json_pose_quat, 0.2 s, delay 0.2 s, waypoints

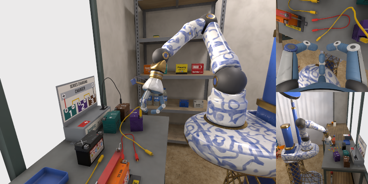R 386 4 152, 26 32 -91, -40 -82 -41, 26, tips 0 -21 133, 18 11 133, -18 10 133. Base. Camera 392 566 393, 5 -97 -26, -100 -4 -4
{"arm": {"position": [0.386, 0.004, 0.152], "rotation": [0.192, -0.950, 0.228, -0.090], "gripper": 0.026, "thumb": [0.000, -0.021, 0.133], "index": [0.018, 0.011, 0.133], "middle": [-0.018, 0.010, 0.133]}, "base": [0.000, 0.000, 0.000]}

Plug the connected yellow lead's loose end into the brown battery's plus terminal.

{"arm": {"position": [0.375, 0.072, 0.078], "rotation": [-0.007, -0.932, 0.360, 0.036], "middle": [-0.018, 0.010, 0.132]}}
